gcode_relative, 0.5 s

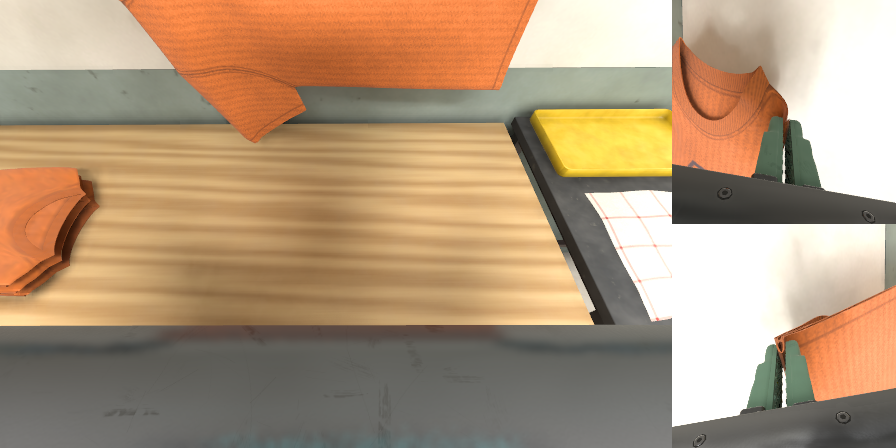R 718 -319 552, 84 0 -54, -54 -1 -84, 6. L 711 327 552, 84 1 -54, 54 0 84, 5. Base. Head 0 57. Camera 143 0 572, 54 0 -84, 0 -100 0

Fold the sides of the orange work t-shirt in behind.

T1 G91 G1 X-14.8 Y0.0 Z-33.8 A0.1 B1.7 C0.3 S7.2
T2 G91 G1 X-14.7 Y-0.1 Z-33.5 A-0.1 B2.0 C0.1 S6.7
